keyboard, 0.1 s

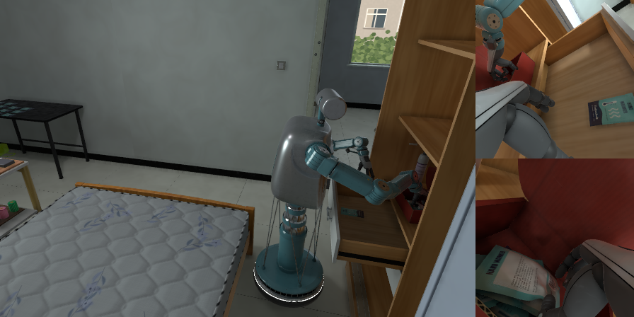R 989 925 1338, 8 100 -1, 99 -8 -7, 18, tips 17 24 107, 17 70 108, 6 44 74. L 792 917 1645, 0 100 0, -26 0 97, 96, tips 15 12 123, 21 -106 124, 4 -106 125. Base. Camera 1118, 1 44 90, 100 -1 0

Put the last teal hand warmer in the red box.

-
